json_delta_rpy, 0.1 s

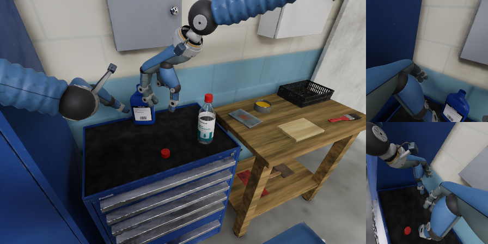R 681 -198 1228, -1 -1 -100, 82 57 -1, 61, tips 27 29 198, 42 116 199, 11 117 199, -19 65 104. L 823 -15 1203, 56 -47 -68, -76 -63 -18, 142, tips 27 9 198, 41 -159 200, 11 -159 200, -19 -65 107. Camera 103 -36 1564, 75 -32 -58, -39 -92 0

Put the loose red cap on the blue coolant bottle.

{"right": {"position": {"x": -0.1, "y": 0.3, "z": -23.2}, "grip": 0.37, "thumb": {"thumb_x": 0.4, "thumb_y": 2.6, "thumb_z": -0.3}, "index": {"index_x": 0.0, "index_y": 1.0, "index_z": -0.4}}, "left": {"position": {"x": 1.9, "y": -1.0, "z": -12.0}, "rotation": {"roll": -2.8, "pitch": -1.5, "yaw": 2.4}}}
